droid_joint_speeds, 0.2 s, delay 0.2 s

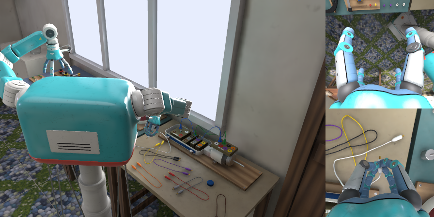R joints 49 37 -62 61 95 -85 13, 426 -228 69, -42 31 -85, 90 27 -35, 3, tips 0 -3 119, 6 0 121, 0 14 121, -12 0 120. L joints 78 62 -41 108 -77 115 -24, 407 260 474, 0 0 -100, 0 -100 0, 126, tips 0 73 123, 73 0 123, 0 -73 123, -73 0 123. Torso joints 569. Base. Camera -930 -368 1046, 86 4 -50, 5 -100 2

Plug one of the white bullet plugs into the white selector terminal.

[-0.17, 0.89, 0.03, 1.24, -0.95, 0.51, 0.48, 1.00, 0.000, 0.000, 0.000, 0.000, 0.000, 0.000, 0.000, 0.000, 0.000, 0.000, 0.000, 0.000, 0.00, -0.01, -0.01, -0.01, -0.01, 0.00, 0.00, 0.00, 0.000, 0.000, 0.000, 0.000, 0.000, 0.000, 0.000, 0.000, 0.000, 0.000, 0.000, 0.000, 0.000, 0.000, 0.000, 0.00]
